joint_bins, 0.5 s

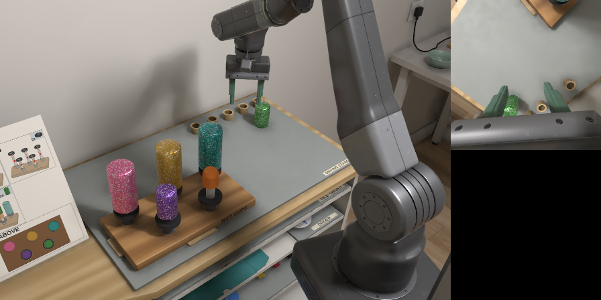R joints -15 42 78 0 60 35, 595 80 173, -1 0 -100, 34 94 0, 60. Torso joints 532. Base. Camera -401 497 839, 74 -27 -62, -32 -95 3

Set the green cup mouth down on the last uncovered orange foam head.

159 167 84 128 133 97 140 128 128 128 128
